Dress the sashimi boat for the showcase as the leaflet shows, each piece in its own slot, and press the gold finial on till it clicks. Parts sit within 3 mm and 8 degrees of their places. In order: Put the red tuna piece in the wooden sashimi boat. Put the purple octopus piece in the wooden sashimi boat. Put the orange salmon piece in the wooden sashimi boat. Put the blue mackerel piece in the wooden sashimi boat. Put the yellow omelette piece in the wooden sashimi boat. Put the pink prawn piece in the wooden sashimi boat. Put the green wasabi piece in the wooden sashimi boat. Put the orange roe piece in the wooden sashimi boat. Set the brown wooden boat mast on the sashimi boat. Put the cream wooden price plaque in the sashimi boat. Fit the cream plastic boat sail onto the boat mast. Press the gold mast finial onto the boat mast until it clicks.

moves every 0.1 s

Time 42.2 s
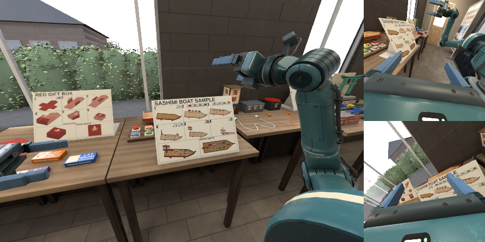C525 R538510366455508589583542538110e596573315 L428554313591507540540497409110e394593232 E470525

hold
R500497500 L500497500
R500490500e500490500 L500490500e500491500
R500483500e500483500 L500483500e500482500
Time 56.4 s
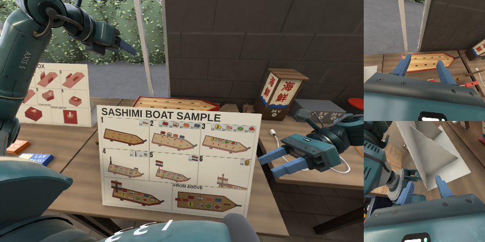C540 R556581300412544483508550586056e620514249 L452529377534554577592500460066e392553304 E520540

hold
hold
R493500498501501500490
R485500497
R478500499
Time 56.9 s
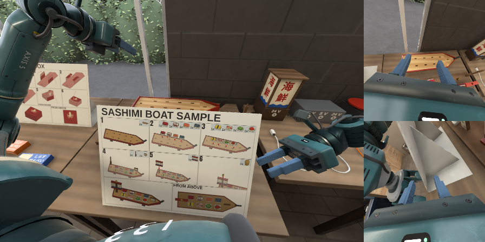C540 R553581299411544484509549587045e620514249 L452529377534554577592500460066e392553304 E520540

R474500501500500500485
R475500502
R479500502e492497510
R484500502e493497508
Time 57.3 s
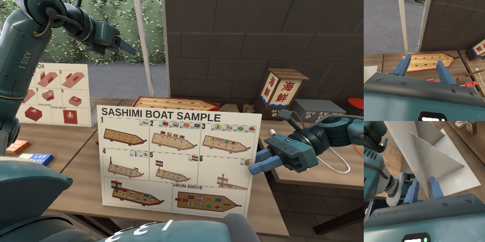C540 R543581299411544484509550586030e617513253 L452529377534554577592500460066e392553304 E520540

R488499502e495498506
R493500501
hold
hold
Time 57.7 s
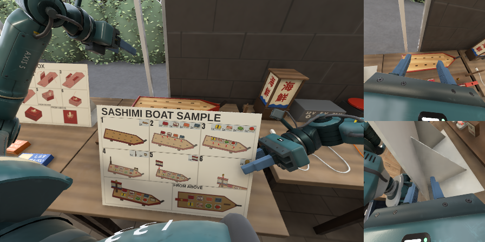C540 R539581300411544484509550586030e616513255 L452529377534554577592500460066e392553304 E520540

R500500500500500500470
hold
hold
hold
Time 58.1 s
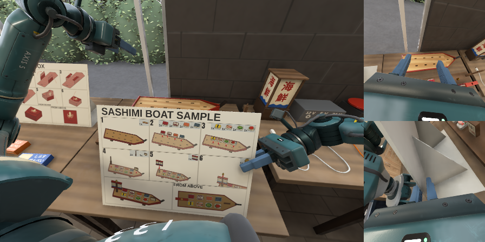C540 R539580300411543484509550586008e616513255 L452529377534554577592500460066e392553304 E520540

hold
hold
R501501501
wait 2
R510500500
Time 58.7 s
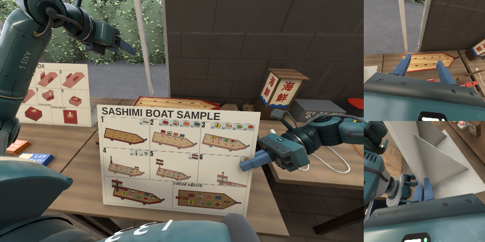C540 R539580300411543483508550586003e616513255 L452529377534554577592500460066e392553304 E520540

R521500499
R531499497
R537499496
R539498496
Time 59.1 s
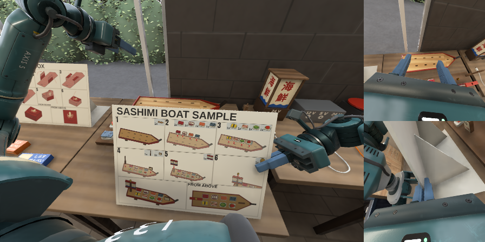C540 R551580299411543484508549586003e620513249 L452529377534554577592500460066e392553304 E520540

R540499496
R539498493
R539498490
R538498487
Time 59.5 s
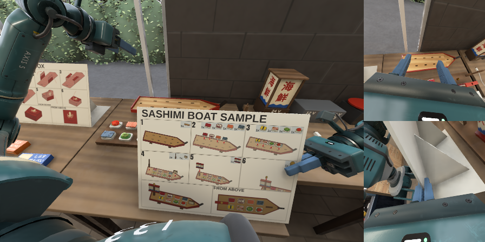C540 R568579296412544484509549587003e624515241 L452529377534554577592500460066e392553304 E520540

R537499485
R536499482499500501500e507502481
R534500479
R533499477
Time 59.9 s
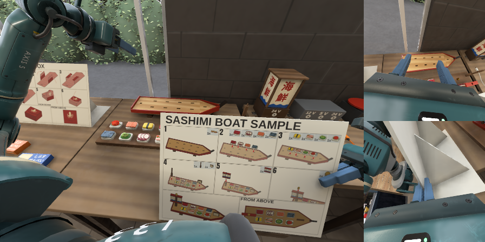C540 R584579288411544484509549586003e628516233 L452529377534554577592500460066e392553304 E520540

R533499476
R533499476
R532500477
R531500477
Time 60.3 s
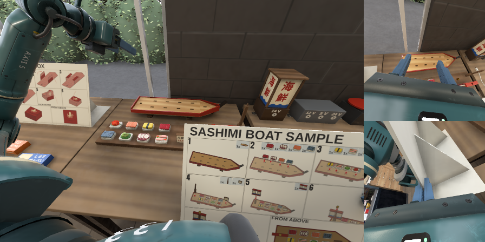C540 R599579278412544484509549587003e630519223 L452529377534554577592500460066e392553304 E520540

R529499479
R522499484
R515499489
R508499494
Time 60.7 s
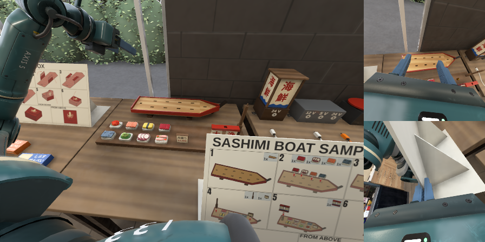C540 R609579271412544484509549587003e632521218 L452529377534554577592500460066e392553304 E520540

hold
hold
R499500501499500501500
hold
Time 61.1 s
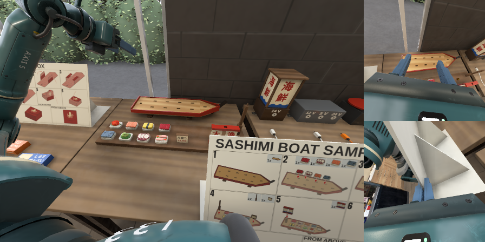C540 R609579270412544484509549586003e632521218 L452529377534554577592500460066e392553304 E520540

hold
R500499500500500501500 L503508499500499500500
L507517498499498500500
L512528497498496500500
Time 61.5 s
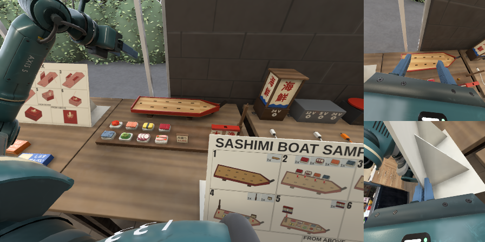C540 R609579271411544484509550586003e632521218 L454532376533555577592500461066e391554303 E520540

L516535497498495500500
L519542496498494501500
L520545496498493501500
L520545495498493500500
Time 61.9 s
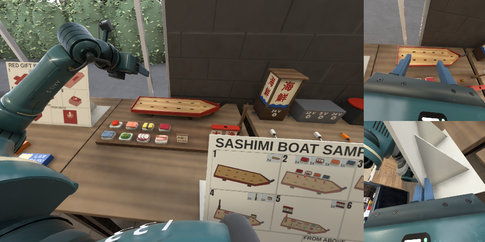C540 R609579271412544484509550586003e632521218 L461549375525557578595500470066e393559303 E520540

L520546495498494500500
L520546495498494501500
L520547495498493501500
L520546496498493500500
